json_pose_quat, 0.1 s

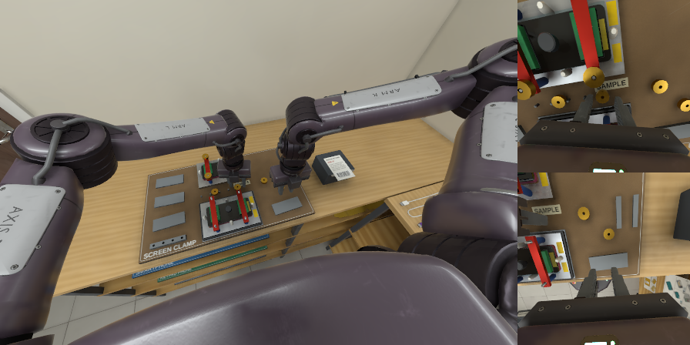R 387 -190 119, 0 0 -100, 1 -100 0, 27. L 500 -41 48, 0 0 -100, -26 -97 0, 39. Base. Camera 127 -22 623, 57 -16 -81, -27 -96 0
{"right": {"position": [0.387, -0.190, 0.119], "rotation": [0.001, -1.000, -0.004, -0.001], "gripper": 0.027}, "left": {"position": [0.500, -0.041, 0.048], "rotation": [0.001, -0.991, 0.130, 0.001], "gripper": 0.039}, "base": [0.000, 0.000, 0.000]}

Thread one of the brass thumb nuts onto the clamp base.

{"right": {"position": [0.387, -0.189, 0.119]}, "left": {"position": [0.500, -0.039, 0.049]}}
